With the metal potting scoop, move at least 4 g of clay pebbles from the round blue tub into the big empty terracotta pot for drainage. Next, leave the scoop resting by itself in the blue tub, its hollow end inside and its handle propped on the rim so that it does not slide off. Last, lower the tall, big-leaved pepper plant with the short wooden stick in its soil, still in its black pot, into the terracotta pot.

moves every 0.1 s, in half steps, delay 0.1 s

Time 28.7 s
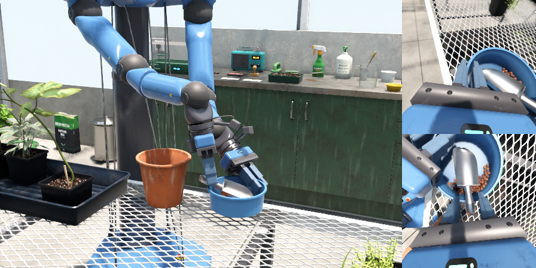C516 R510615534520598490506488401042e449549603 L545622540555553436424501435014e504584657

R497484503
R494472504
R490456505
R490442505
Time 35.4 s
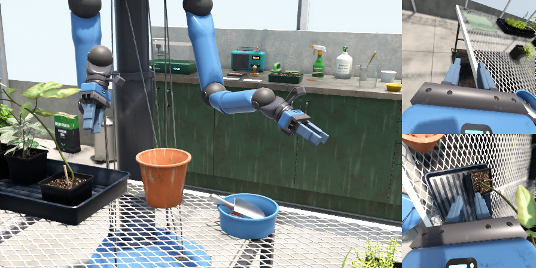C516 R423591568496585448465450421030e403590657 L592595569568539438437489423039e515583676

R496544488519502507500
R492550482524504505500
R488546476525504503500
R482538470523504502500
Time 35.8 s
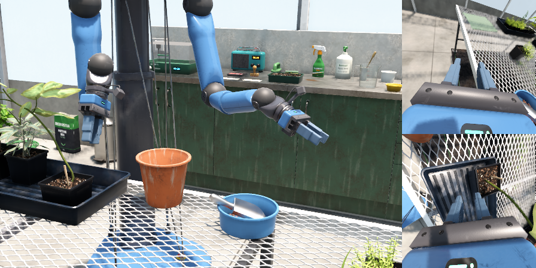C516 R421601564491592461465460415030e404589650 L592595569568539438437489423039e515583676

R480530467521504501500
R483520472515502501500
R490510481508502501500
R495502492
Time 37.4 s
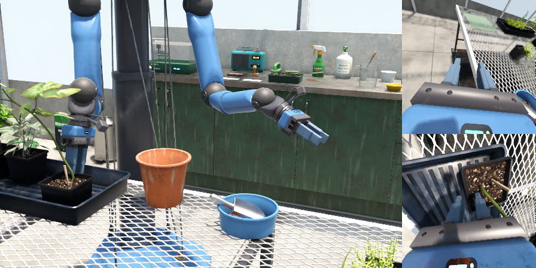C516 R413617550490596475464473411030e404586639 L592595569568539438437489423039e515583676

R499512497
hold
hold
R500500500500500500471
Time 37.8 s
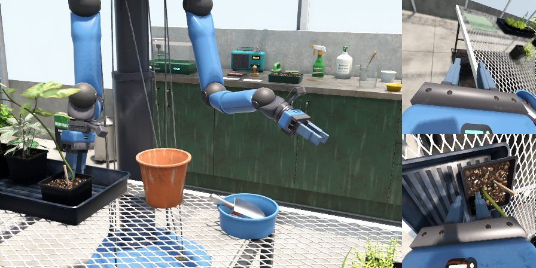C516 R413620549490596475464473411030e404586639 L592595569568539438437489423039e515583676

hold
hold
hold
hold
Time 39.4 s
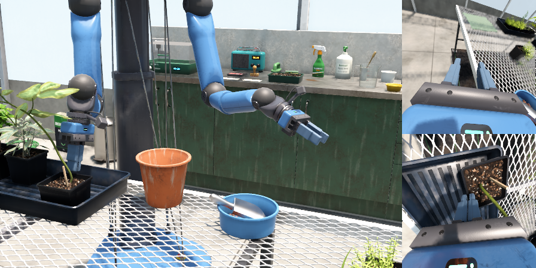C516 R413614549490596475464473411006e405586638 L592595569568539438437489423039e515583676

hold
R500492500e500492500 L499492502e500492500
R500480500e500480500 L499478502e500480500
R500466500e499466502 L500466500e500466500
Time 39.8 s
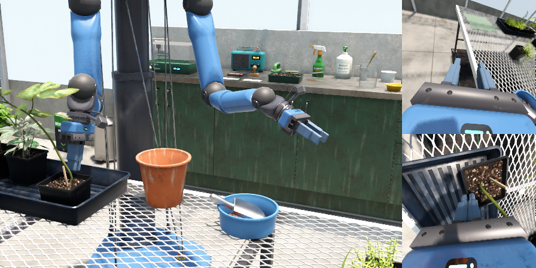C516 R413612549490596475464472411000e405584637 L592593569568539438437489423039e515581676

R499456502e500460500 L500456500e501458498
R500514500e498496506 L499514502e499496502
R500536500e500532500 Le499532502
R500518500e501532496
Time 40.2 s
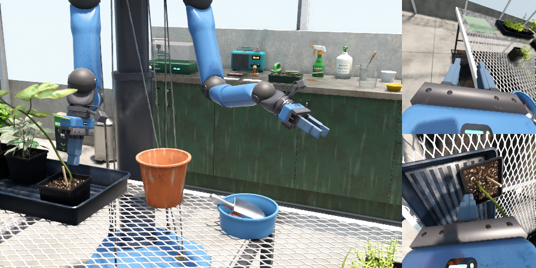C516 R413612550489596475464473411000e405582638 L592594570568539438437489423039e515580676

L501492496
hold
hold
R499500504500500500528
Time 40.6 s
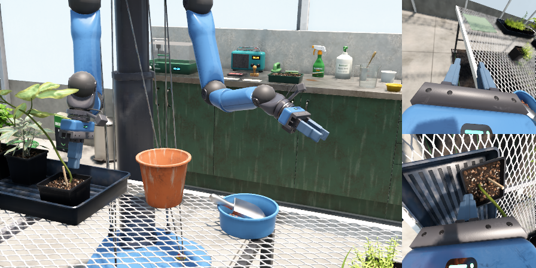C516 R413612549490596475464472411000e405583637 L592593569568539438437489423039e515581676

R499500502 L500500500
hold
hold
hold
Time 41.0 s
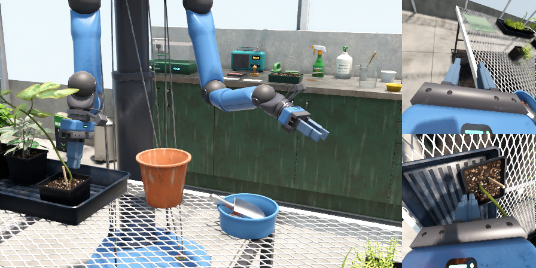C516 R413612549489596474464472411019e405584638 L592593569568539438437489423039e515581676

hold
hold
hold
R498502499500498500500
R497508497500496500500
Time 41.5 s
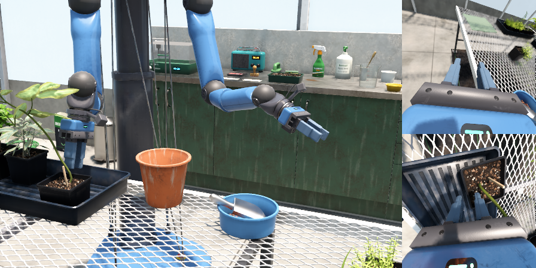C516 R413612549490596474465472411028e405584638 L592593569568539438437489423039e515581676

R498514495500494500500
R497520492500492500500
R497524492
R496524494
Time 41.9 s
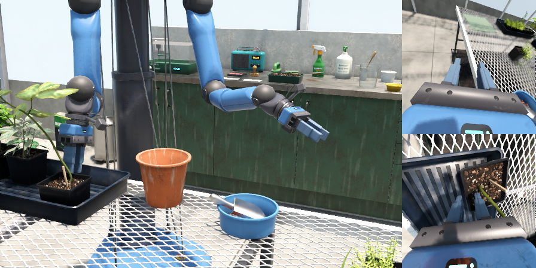C516 R412616548491596474469472409028e404584638 L592593569568539438437489423039e515581676

R497520497
R499516497
hold
R500502500
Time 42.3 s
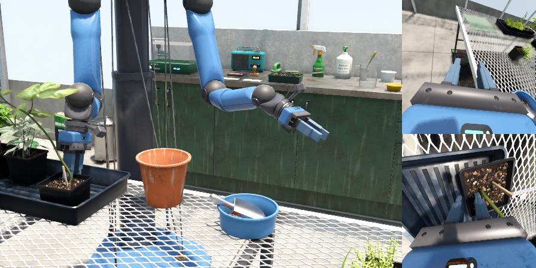C516 R412620547491596474468472409028e404584638 L592593569568539438437489423039e515581676

hold
hold
hold
R500500500500500500472
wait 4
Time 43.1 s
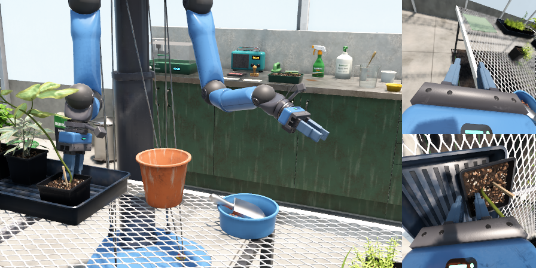C516 R412620547491596474468472409019e404584638 L592593569568539438437489423039e515581676

hold
hold
hold
hold
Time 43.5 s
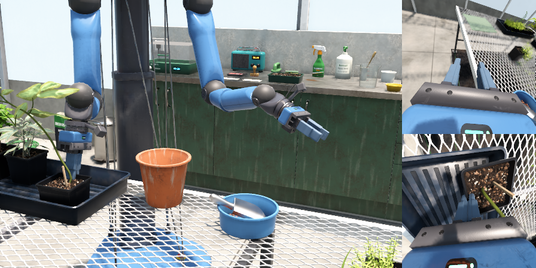C516 R412619547491596474469473409005e404584638 L592593569568539438437489423039e515581676

R498504499500500500500
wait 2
R498500499
R498496499
R498488499
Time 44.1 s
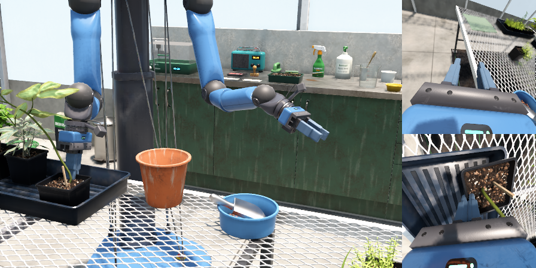C516 R412619547491596475469473409005e404584638 L592593569568539438437489423039e515581676

R500478500 L499498502
R500468500
R500466500
R500470500
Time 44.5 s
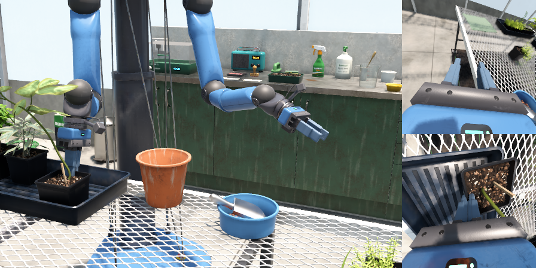C516 R412615547491596475468473409005e404583636 L592593569568539438437489423039e515581676

R502478501 L500500500
hold
hold
L499498502
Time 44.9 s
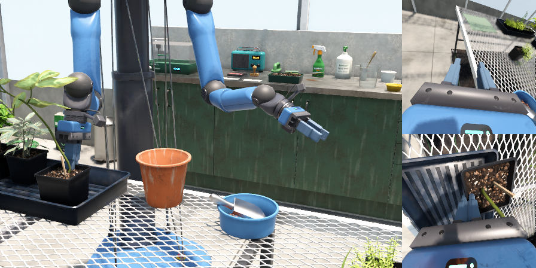C516 R412612547491596475468473409005e404583636 L592593569568539438437489423039e515581676

hold
R499496502497500501500
hold
R500492500 L499496502
R500482500e500486500 L499486502e500486500
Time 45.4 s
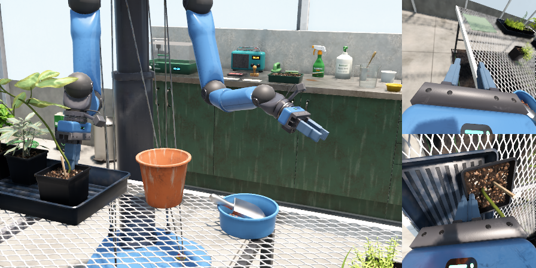C516 R412612547491596474469473409005e404583636 L592593569568539438437489423039e515581676

R500468500e499470502 L500472500e500470500
R499456502e499460502 L502458501e500460500
R499446504e501458498 L501450503e500458500
R499444502e501458498 L499446502e500458500
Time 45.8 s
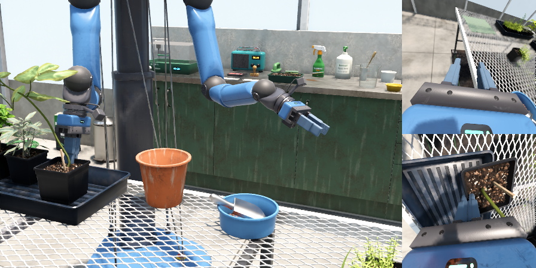C516 R412605547491596475469473409005e404575636 L592586569568539438437489423039e515573676

R500450500e501458498 L499452502e500458500
R500456500e500460500 L499460502e500460500
R500458500e499460502 L499462502e500460500
R499458502e499460502 L500462500e500460500
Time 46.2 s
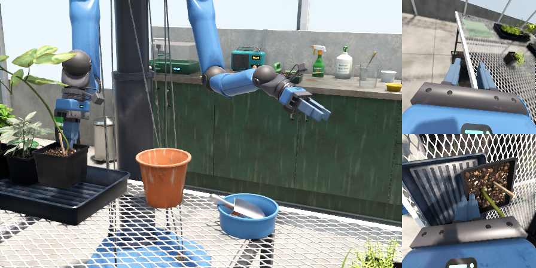C516 R412595547491596474469473409005e404566635 L592576569568539438437489423039e515564676

R499456502e499460502 L499460502e500460500
R501456503e499460502 L501458503e500460500
R501456503e499460502 L501460503e500460500
R499458502e499460502 L500460500e500460500
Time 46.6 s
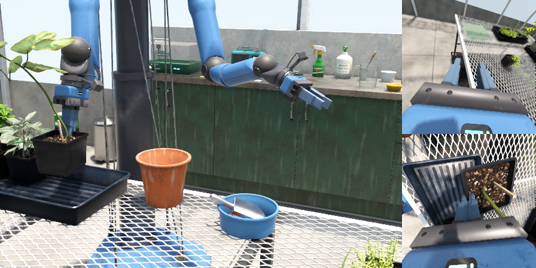C516 R412586547491596474469473409005e404557635 L592567569568539438437489423039e515555676

R500464500e499460504 L499466502e499460502
R500476500e499468504 L499478502e499468502
hold
hold
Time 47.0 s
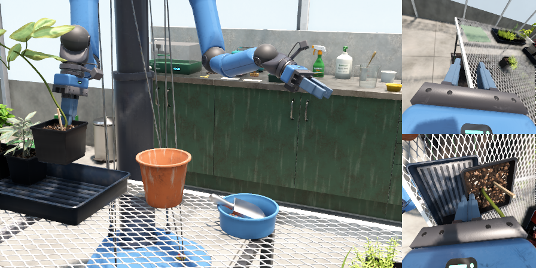C516 R412580547491596474469473409005e404551636 L592561569568539438437489423039e515549676

hold
hold
R507494505
R516496508497498501500
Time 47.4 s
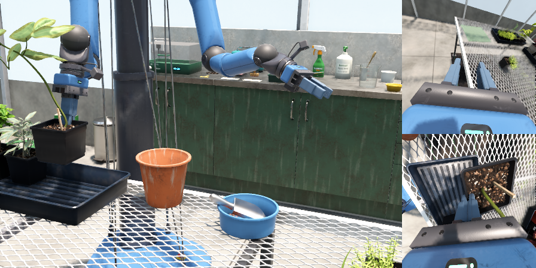C516 R412580547491596474468473409005e404551636 L592561569568539438437489423039e515549676

R531496514
R546494520
R559494524498498499500
R567496525498496499500
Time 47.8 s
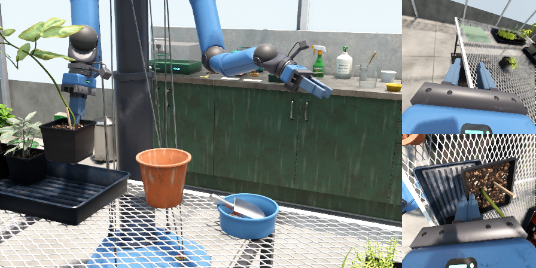C516 R420580550491596474469472409005e407552638 L592561569568539438437489423039e515549676

R569496528500496500500
R569496528500496500500
R569496528497496501500
R569496528497496501500
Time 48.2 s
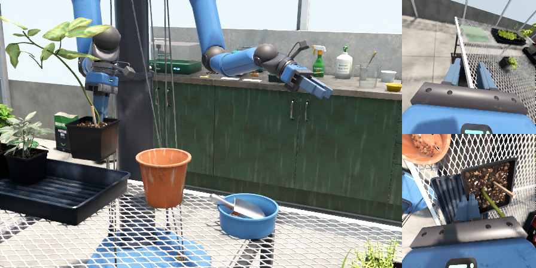C516 R436580555492596474472473408005e411552640 L592561569568539438437489423039e515549676

R570496529
R569496526498496499500
R560496523
R550496521500498500500
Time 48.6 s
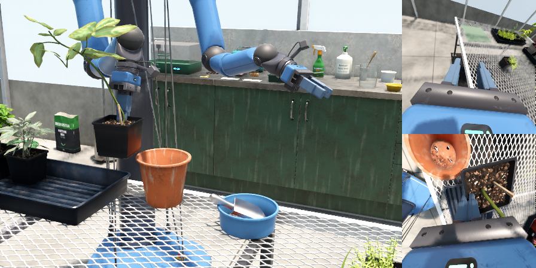C516 R451580561492596473475472407005e416551640 L592561569568539438437489423039e515549676

R535496515500498500500
R520496510
R509496505
hold
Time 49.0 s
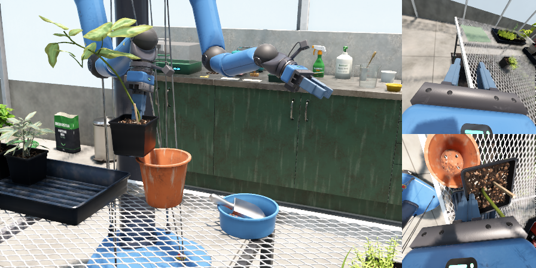C516 R458580563493596474476473407005e418550640 L592561569568539438437489423039e515549676

hold
hold
hold
R500494500
hold
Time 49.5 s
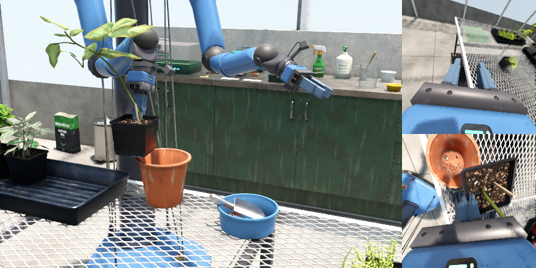C516 R458580563493596474475473407005e418550640 L592561569568539438437489423039e515549676

R499494502
hold
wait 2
R507496503
R519496507
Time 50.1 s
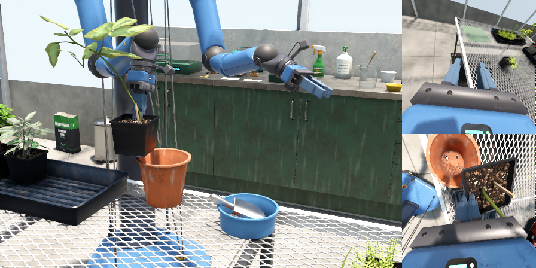C516 R458580564493596474475473407005e418550640 L592561569568539438437489423039e515549676

R533496515497498501500
R544496519
R554500522498496499500
R555504523
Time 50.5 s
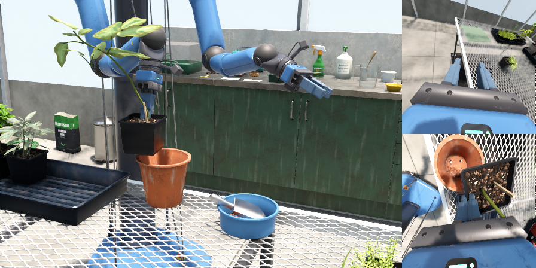C516 R466580566493596473477472407005e422549640 L592561569568539438437489423039e515549676

R546514520
R533524515500498500500
R516534508
R506538502
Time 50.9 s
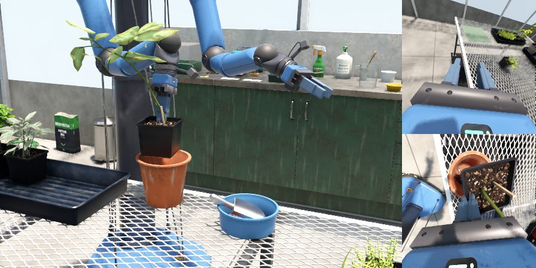C516 R475585570494596474478473406005e425549641 L592561569568539438437489423039e515549676

R499538502497500501500
R499534502
R499528502
R499524502
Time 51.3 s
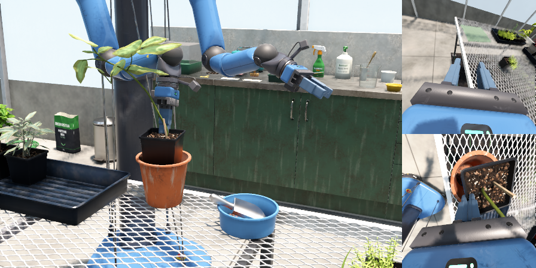C516 R476594570494596473478473406005e424549642 L592561569568539438437489423039e515549676

R499518502
R500512500
R498506499
R498502499
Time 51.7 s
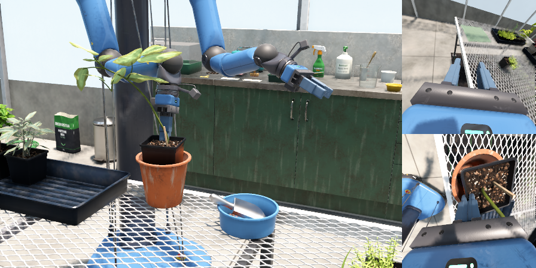C516 R476598570494596474479473406005e423550642 L592561569568539438437489423039e515549676

hold
L500500500
hold
hold
R498500499500500500518
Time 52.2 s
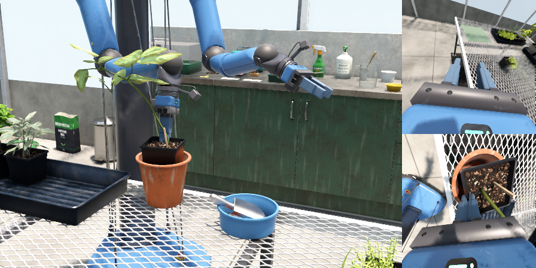C516 R476599570494596474479473406005e423550642 L592561569568539438437489423039e515549676

hold
hold
R498498499
hold
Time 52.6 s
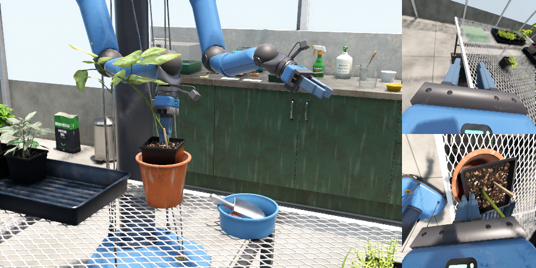C516 R476599570495596474478473406019e423550642 L592561569568539438437489423039e515549676

hold
hold
R499494502
R500488504
R502478507
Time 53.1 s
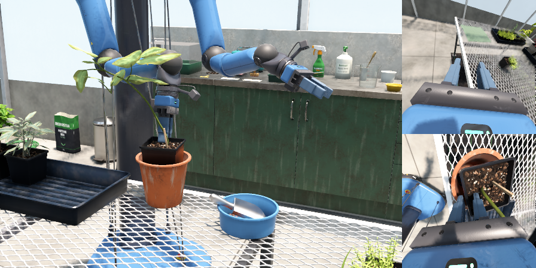C516 R476598570494596474478473406023e423550642 L592561569568539438437489423039e515549676

R502470511
R504464523
R506462534
R510464548
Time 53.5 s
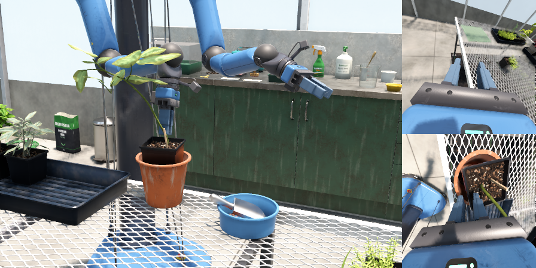C516 R477591574494596473478473406023e423550644 L592561569568539438437489423039e515549676

R512466560
R516470570
R516474577
R516476577
